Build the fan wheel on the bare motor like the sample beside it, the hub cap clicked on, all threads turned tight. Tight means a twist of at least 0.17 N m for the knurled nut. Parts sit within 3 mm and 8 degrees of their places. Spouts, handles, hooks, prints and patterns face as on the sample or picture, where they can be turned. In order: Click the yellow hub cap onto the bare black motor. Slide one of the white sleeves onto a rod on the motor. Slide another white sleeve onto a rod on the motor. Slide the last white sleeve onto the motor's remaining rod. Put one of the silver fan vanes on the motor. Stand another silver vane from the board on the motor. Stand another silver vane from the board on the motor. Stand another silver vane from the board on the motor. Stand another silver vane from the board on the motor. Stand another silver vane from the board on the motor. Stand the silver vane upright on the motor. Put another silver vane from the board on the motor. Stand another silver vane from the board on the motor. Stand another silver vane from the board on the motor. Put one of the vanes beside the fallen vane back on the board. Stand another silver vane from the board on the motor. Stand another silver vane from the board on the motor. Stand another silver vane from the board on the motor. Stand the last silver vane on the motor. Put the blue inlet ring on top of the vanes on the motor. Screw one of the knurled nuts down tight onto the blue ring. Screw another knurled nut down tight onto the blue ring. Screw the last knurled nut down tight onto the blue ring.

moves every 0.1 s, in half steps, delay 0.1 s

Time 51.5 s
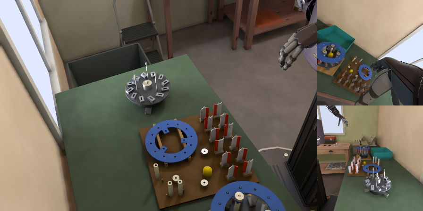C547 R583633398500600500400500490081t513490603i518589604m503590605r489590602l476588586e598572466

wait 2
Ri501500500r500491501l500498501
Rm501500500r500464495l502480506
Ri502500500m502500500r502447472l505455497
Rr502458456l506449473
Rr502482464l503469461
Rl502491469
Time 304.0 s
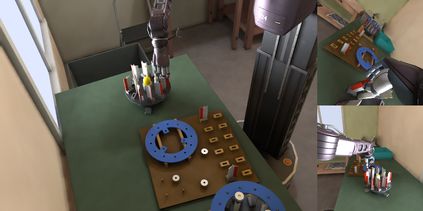C547 R493706479498600501505501400014t513526604i520552605m505552605r492533555l482533550e505649564

R578512431500488497500
R582520427500486497500
R581522428499486499500
R582524430500488500500e489538430
R581528431500488500500
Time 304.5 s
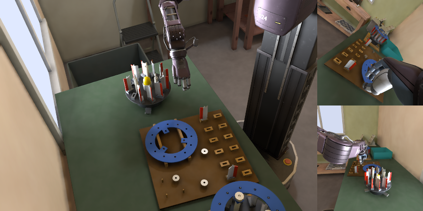C547 R513710461500600501517501401014t513526604i520552605m505552605r492533555l482533550e501659548

R578534431499488499500
R563540445499490499500
R542544466
R520534486499496501500
R507516496
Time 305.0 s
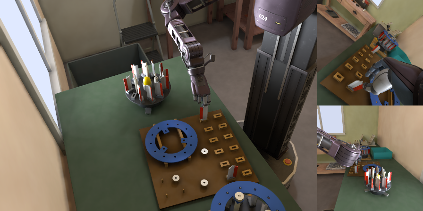C547 R527720449500600500524500403014t513526604i520552605m505552605r492533555l482533550e503669535

hold
hold
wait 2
R501518501
R501536501500502500500
R503542500
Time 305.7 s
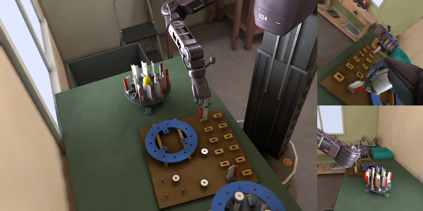C547 R527723449500600500524500403014t513526604i520552605m505552605r492533555l482533550e504671535

R503534500
R503520500
hold
hold
hold
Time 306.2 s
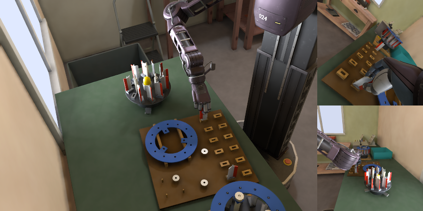C547 R527729449500600500524500403014t513526604i520552605m505552605r492533555l482533550e505673535

Rt500505500i500495500m500496500
hold
Rt500505500i500495500m500495500
Rt500505500i500495500m500495500
Rt500504500i500495500m500495500
Rt500505500i500495500m500495500
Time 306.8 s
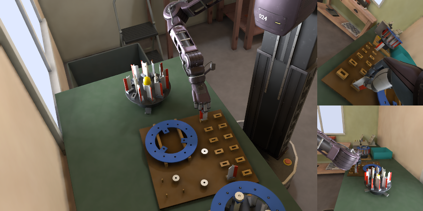C547 R527729449500600500524500403001t513532605i520545606m505545605r492533555l482533550e505673535

R501494499t500503499i500498499m500499499
R501482499t500507497i499497498m500499498r500501498l500500498
R500468500i499498498r500500497
R499458501t501510497i499497499m500496499
R487444510t502509498i500498499r500500498l501500498
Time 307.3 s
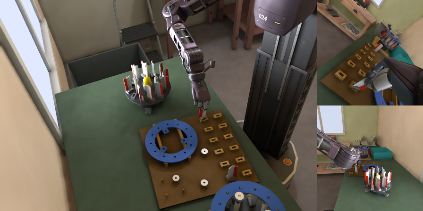C547 R526723449500600500524500403000t512532604i519542605m505545605r492534553l482533548e504670536

R466428522
R447422534
R434426541r500501498l500500498
R427430545499498499500
R424432545
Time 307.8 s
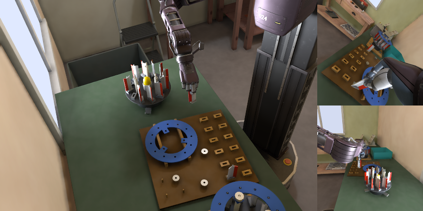C547 R512705458500600499524499403000t512532605i520542605m505544605r492534550l482533545e500657546

R423434546
R425436547500500500500
R424436548
R421438548499500501500e505464531
R420446549e505470526
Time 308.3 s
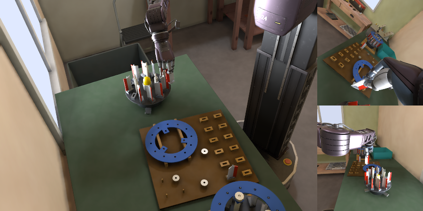C547 R491688470500600498524498403000t512532605i520542605m505544605r492535550l482533545e501647557

R414454552e504476518
R413470553500500500500t503510497i500499500l500501500
R408486555
R407506556500498500500
R410518556499498501500
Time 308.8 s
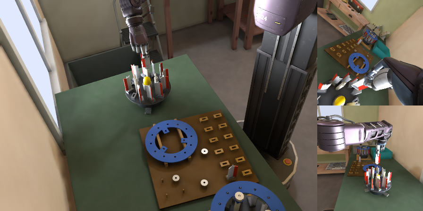C547 R467682484501600497525497403000t513533605i521544606m505544606r492535550l482534545e501644558

R417536552i498496498
R428558544
R447582531
R471598516501500501500
R490598507
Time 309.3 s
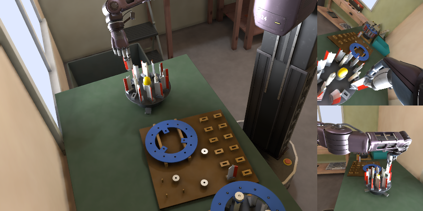C547 R450698494501600496525496403000t513533605i520544606m505544605r492535550l482534545e499650549

R499580501
R503550500
hold
hold
R503498500
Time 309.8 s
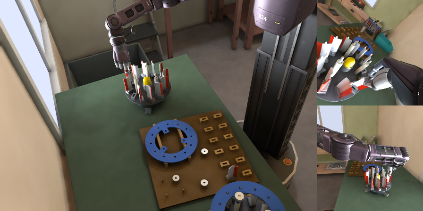C547 R450710495500600496525496403000t513533605i520544606m505544605r492535550l482534545e499655546

hold
hold
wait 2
R503500500500506503500e503494511
R503504500497512506500e504494524
R503508500497512506500
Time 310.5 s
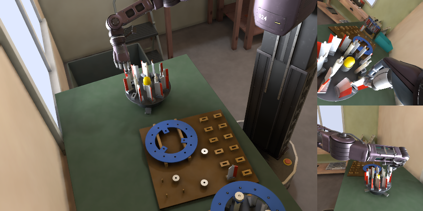C547 R449711495498600496521496402000t513533605i520544606m505544605r492535550l482534545e500655549

R504512502497510506500
R503516500500506503500
R503518500
R503512497
R503504500
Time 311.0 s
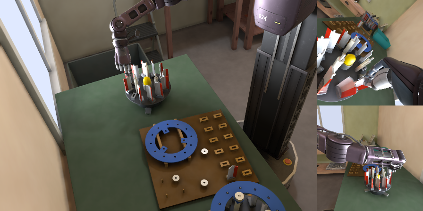C547 R449714495496600495517496402000t514533605i520544606m505544605r492535550l482534545e501656550

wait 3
Rt500507498i500497499m500497499
R501500499t500502500i500499500m500499500
Rt500499500i500501500m500501500
R501496499t500497500i500503500m500503500
R503478500t500495500i500505500m500505500
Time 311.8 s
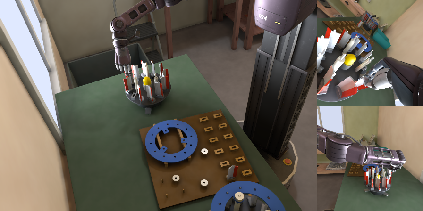C547 R449714495496600495517496402001t513532605i520545606m506545606r492535550l482534545e501656550

R503458500t500493499i499508499m500508499r500500502l500499502
R503444500500492500500t500495499m500506499r500499504l500498502
R503438497503482497500i500503500m500503500l500498502
R501442499506472497500t499500500l500499502
R502448496507468496500r500500502e478466454
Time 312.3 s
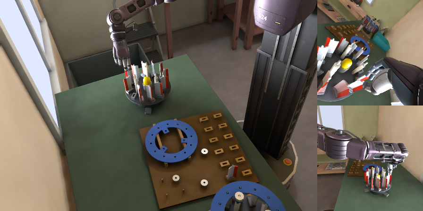C547 R449703495497600496525497403015t513525604i520553605m506553605r492534554l482532547e499651549

R503460494507470496500e481456454
R503470497506478497500l501501501e482450461
R501482501503488497500l500501502e491462473
Rl500500501
R504498502500500500500l500500501
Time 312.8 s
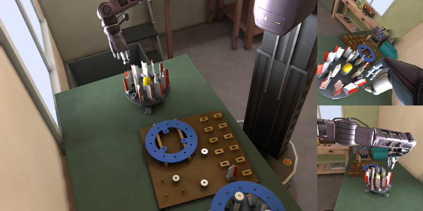C547 R449695495501600500543500410014t512526605i520552606m506553605r492534555l482533550e496641541

hold
hold
hold
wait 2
R504500502
hold
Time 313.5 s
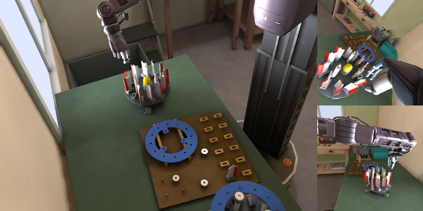C547 R449695495500600500543500410014t512526605i520552606m506553605r492534555l482533550e496642542

hold
hold
B501503498
B504513491
B509528481
B514541473
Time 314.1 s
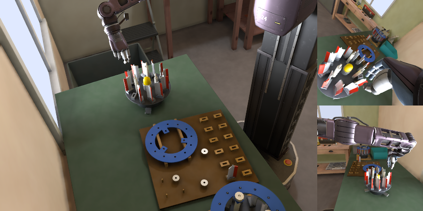C547 R450696496501600499542499409014t512526605i520552606m506553605r492534555l482533550e499641540

B517550467
B518554464
B518555463
B517551465
B515544470
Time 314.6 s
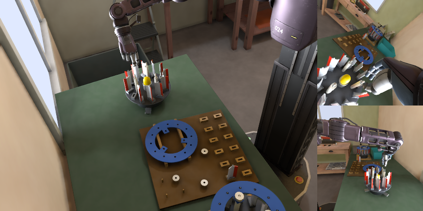C547 R461695488500600500530500404014t512526605i520552606m506553605r492534555l482533550e515642527

B511533477
B507520487
hold
hold
hold
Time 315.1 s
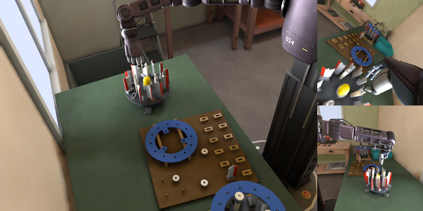C547 R465695484500600500524500403014t512526605i520552606m506553605r492534555l482533550e520642521

hold
hold
hold
hold
hold
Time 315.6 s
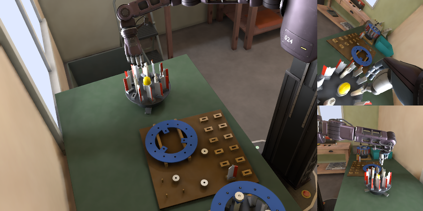C547 R465695485500600500524500403014t512526605i520552606m506553605r492534555l482533550e520642522

hold
hold
R520502475
R538508450
R555512428
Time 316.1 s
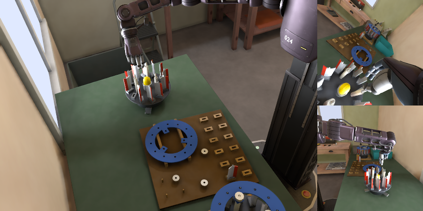C547 R467696482500600500524500403014t512526605i520552606m506553605r492534555l482533550e521642524

R567514414
R573516405e505498511
R573516405
R571516404
R570516405
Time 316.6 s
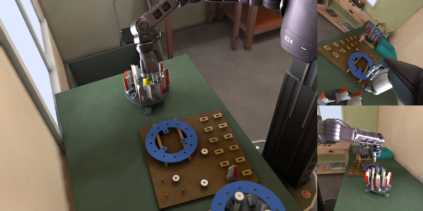C547 R484700460500600500524500403014t512526605i520552606m506553605r492534555l482533550e522642526

R571516407
R571516407e485498464
R571516407
R570516405
R570516405
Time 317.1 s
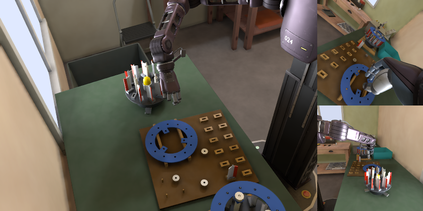C547 R502705436500600500524500403014t512526605i520552606m506553605r492534555l482533550e518643515

R570516408
R571516407
R571516407e489500413
R571516407
R570516405
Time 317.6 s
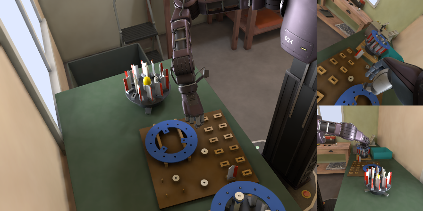C547 R520709412500600500524500403014t512526605i520552606m506553605r492534555l482533550e515644494

R571518407
R571518407
R568520410
R564524414e527518410
R549534436
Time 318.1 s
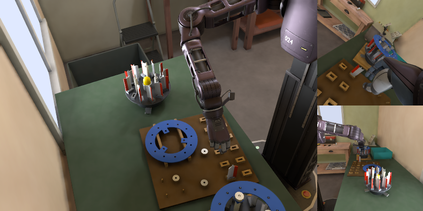C547 R538714388501600500524500403014t512526605i520552606m506553605r492534555l482533550e520649469

R531538462
R514528486
hold
hold
R503498500
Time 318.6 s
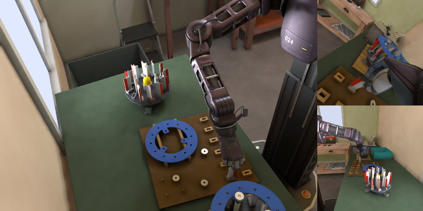C547 R543721381500600500524500403014t512526605i520552606m506553605r492534555l482533550e523653464

hold
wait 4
R500500500
hold
hold
hold
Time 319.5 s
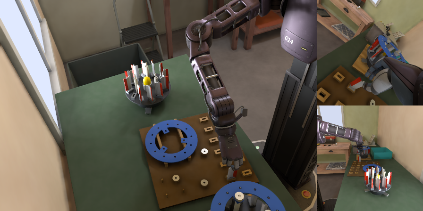C547 R543720381500600500524500403014t512526605i520552606m506553605r492534555l482533550e523653464

R503518500501502501500
R503536500501504501500
R503542500
R501534499
R503520500
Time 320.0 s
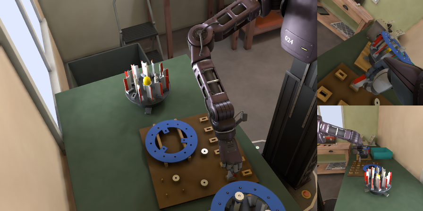C547 R543728381500600500522500403014t512526605i520552606m506553605r492534555l482533550e525658463

hold
hold
hold
Rt500505500i500494500m500495500
hold
Rt500505500i500493500m500494500
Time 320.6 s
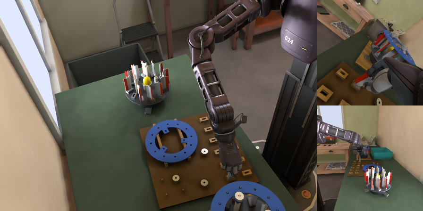C547 R543729381500600500522500403007t512529605i520548606m506549605r492534555l482533550e525658463

Rt500505500i500493500m500494500
Rt500505500m500494500
Rt501504499i499497499m499499499
Rt501508497i498497498m499499498r500500498l500500498
hold
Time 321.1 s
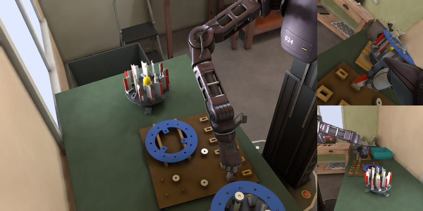C547 R543729381500600500522500403002t512531605i520544606m505546606r492534555l482533550e525658463

R501494499m500497498r500500497l501500498
R501482499t501506498l501500498
R501466501500502500500
R500456503500504500500r499500498l500500498
R487448515500510500500
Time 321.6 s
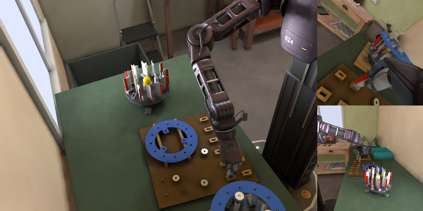C547 R543723381500600500521500402001t512532605i520545605m505546605r492534552l483533547e523655464

R468442536500522500500
R454442553499532501500
R448456561499536501500r500501499l500501499e476476573
R446466563500538500500e482482570
R446472563500540500500e486484572
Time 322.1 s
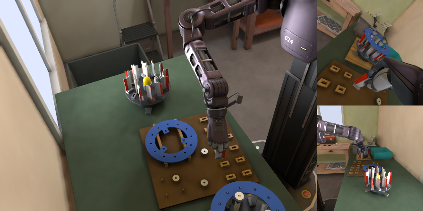C547 R531711394500600499494499400001t512532605i520545605m505546605r492534550l482534545e517648480

R446474563500540500500
R445472561500538500500
R445474561500538500500
R446474560500538500500
R446474560500538500500
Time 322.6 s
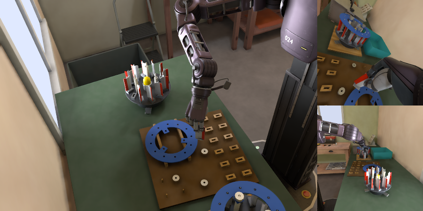C547 R516704410500600499460499409001t512532605i520545605m505546605r492534550l482534545e515646498

R445472561501538501500
R445472561501540501500
R445474561501540501500e506482547
R445474561499538501500e508480545
R446474563499538501500
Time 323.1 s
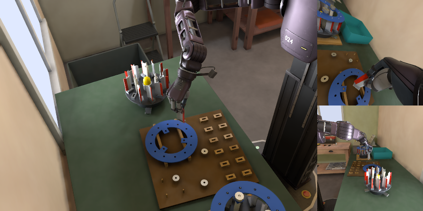C547 R500697426499600499431498428001t512532605i520545605m505546605r492534550l482534545e517642511

R446472563501540501500
R445472561501538501500
R444472560501538501500
R445472561500538500500
R445472561500540500500
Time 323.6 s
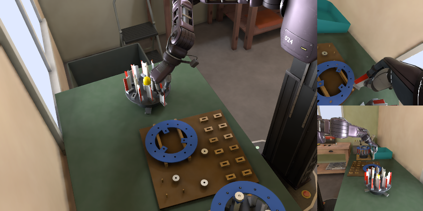C547 R485690443498600499410498456001t512532605i520545605m505546605r492534550l482534545e519639520

R445472561500540503500e508482523
R446474560501538501500
R446474560501538501500
R445474561501540501500
R445476561500540503500e501482507
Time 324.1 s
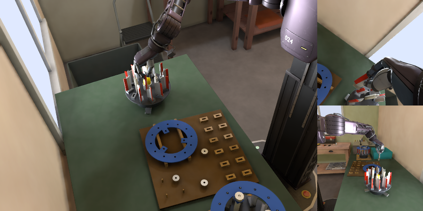C547 R470683459497600500400497490001t512532605i520545605m505546605r492534550l482534545e520636524

R445484561501538501500
R446494560501538501500
R452522554500536500500
R459560544501530501500e493502487
R472588532501520501500t500506498i500498499r500501500e492512480
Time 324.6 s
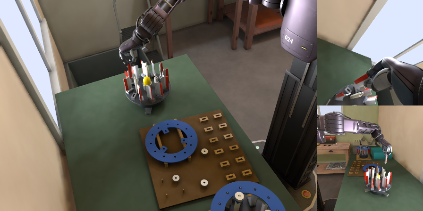C547 R456687473498600501403497523001t512532605i520545605m505546605r492534550l482534545e520635523

R486600517500510503500e493530481
R498598504e496544484
R503580500e497542486
R503548500e499528490
R504520499e500514497
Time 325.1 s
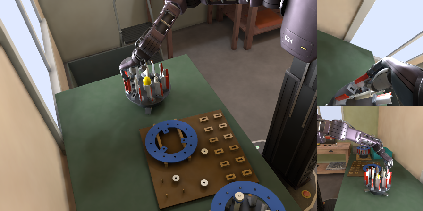C547 R453709476497600501404497527001t512532604i520545605m505546605r492535550l482534545e519643519

R504502499
hold
hold
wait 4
R503496497
hold
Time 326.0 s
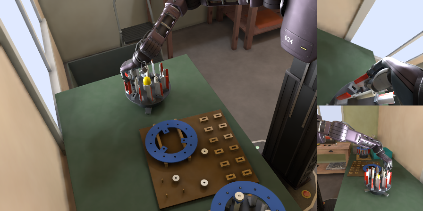C547 R454709476497600501404496527001t512532604i520545605m505546605r492535550l482534545e519643519

hold
hold
R503510500500504497500
R504520502499506493500
R504524499500506494500
R501520499
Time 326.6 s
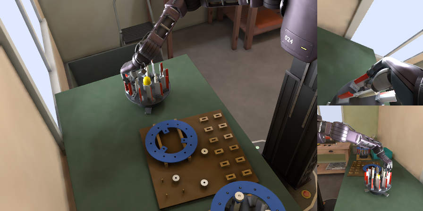C547 R454713476500600501405500530001t512532604i520545605m505546605r492535550l482534545e519645517

R503512500500500500500
hold
hold
hold
hold
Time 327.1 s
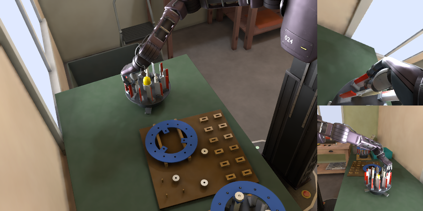C547 R454715476500600501405500530001t512532604i520545605m505546605r492535550l482534545e519646517

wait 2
Rt501503499i500498500m500499500
Rt500499500i500499500m500499500
R501496499t500498500i500502500m500502500
R501492499t500496500i500505500m500504500
R503474497t500490500i501512500m500511500r500500501l500500501
R506456497500498500500t500479500i500520500m500519500r500500502l500500502
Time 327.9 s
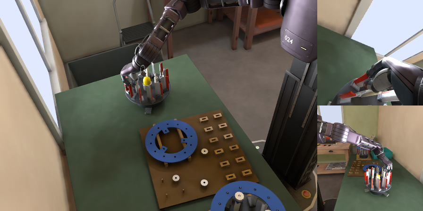C547 R454714476500600501405500530008t512528605i521549606m506550605r492535550l482534545e519645517

R511442492500486500500t500470500i500528500m500530500l500500503
R517442483500470500500t500475500i499526500m500525500r500500502
R525458471500450500500i499516499
R532480461500436500500r500500502l500500501e511486529
R536496457500428500500l500500501e509490524
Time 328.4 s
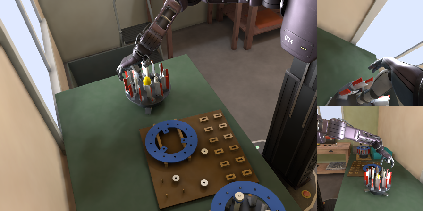C547 R457702471500600501400500504074t512496605i520582606m506582606r492535553l482534548e521640524

R536502457499428499500e508492520
R536502457499428499500r500499501
R535502458500428500500
R536506457500426500500l501500501
R536512457501426499500r500499501
